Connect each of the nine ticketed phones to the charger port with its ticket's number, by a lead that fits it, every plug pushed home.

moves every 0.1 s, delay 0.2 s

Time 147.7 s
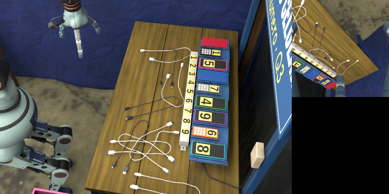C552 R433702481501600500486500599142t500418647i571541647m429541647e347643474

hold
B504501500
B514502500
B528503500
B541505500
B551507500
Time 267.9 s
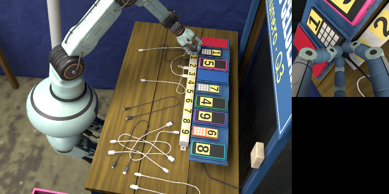C552 R564785552566574490427567512005t500496641i512506645m486507645e475676521

R496495500t500492501i505503500m495502500
R493490500501501500500t500476504i516510501m482510500
R491487500503503500500t500465505i526516502m473516501
R492486498506508500500t500467504i525515502
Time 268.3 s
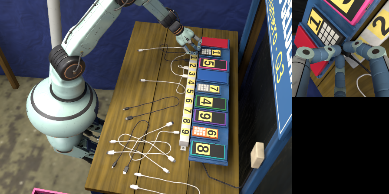C552 R562783552566574490427567513020t500486643i517509645m480510646e473674521

R494488495509513500500t500478501m486509500
R497489492511518500500i509505500
R499491489513521500500m498502500
R501494487513522500500t500498500
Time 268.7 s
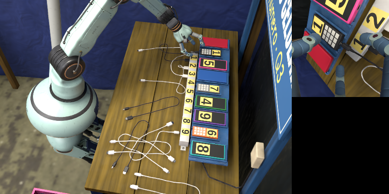C552 R559777550565575488432564535078t500453647i541523647m458524646e470670519

R502496486513523500500
R503498487513523500500
R503498488512523500500
R503498488512524500500
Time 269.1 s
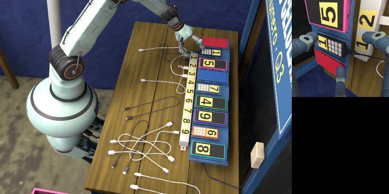C552 R560775543559579482452552571081t500451647i542524647m458524647e470669517

R503499488512524500500
R504499488512523500500
R504498489512523500500
R503498489512523500500
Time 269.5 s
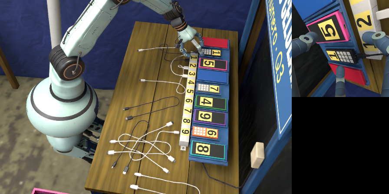C552 R561775538552582477483537591081t500451647i542524647m458524647e471670515

R503499489512523499500
R503499489512523499500
R503498489512523500500
R503498489511523500500
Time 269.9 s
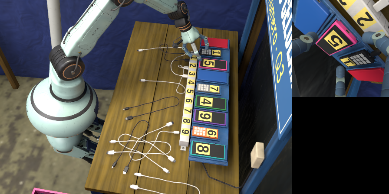C552 R562774534545586476512521597081t500451647i542524647m458524647e473670513

R503498489511523500500
R503499489511524500500
R504498489511524500500
R503499489511524500500
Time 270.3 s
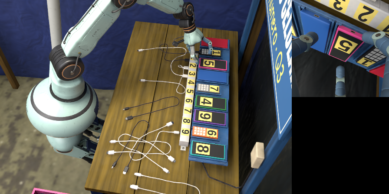C552 R563774528536590477550503587081t500451647i542524647m458524647e474671511

R504498488511524500500
R503498488511523500500
R503498488511524501500
R503499488510524501500
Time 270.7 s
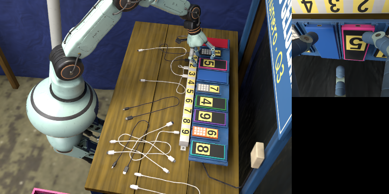C552 R564773524529594480575491566081t500451647i542524647m458524647e476671508

R504499487510524501500
R504499486510524501500
R504498486510524501500
R504499486510523502500
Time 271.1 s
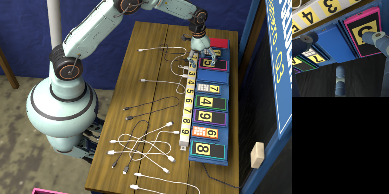C552 R565772518521597486593484532081t500451647i542524647m458524647e478672504

R504499485510523502500
R504499485509522502500
R503500486507518502500
R503503488505513502500
